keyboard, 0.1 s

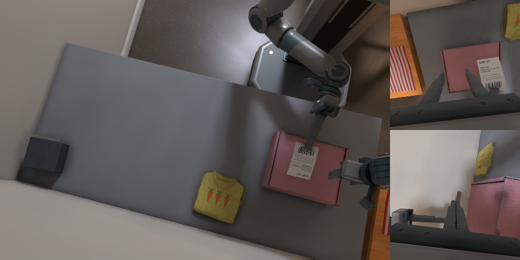R 370 1067 146, -41 10 -91, 4 99 9, 0. L 462 1040 39, -1 100 -3, -97 0 25, 60. Base. Camera 1245, 0 98 18, 100 0 0

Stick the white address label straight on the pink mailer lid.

R> z2 B 1 13 0.0
